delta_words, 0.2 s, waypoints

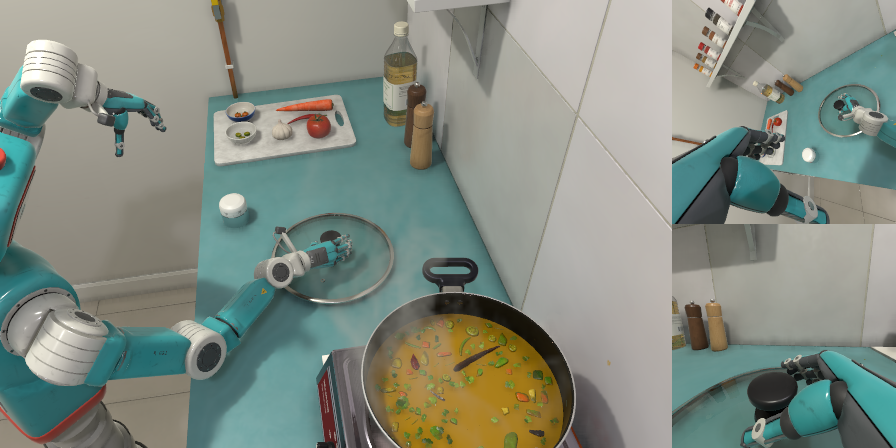R -56 816 803, 22 47 85, 96 -26 -11, 61, tips 10 -5 82, 14 65 83, 3 67 83, -8 67 80, -18 66 69. L -317 458 680, 0 100 0, -60 0 -80, 63, tips 10 8 81, 14 -69 82, 3 -70 83, -8 -70 80, -19 -69 68. Camera 872, -4 69 72, 100 6 0

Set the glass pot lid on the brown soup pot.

R down 6 away 3 tipaway 0t500500500i500501499r500500500 L right 0 tipaway 0
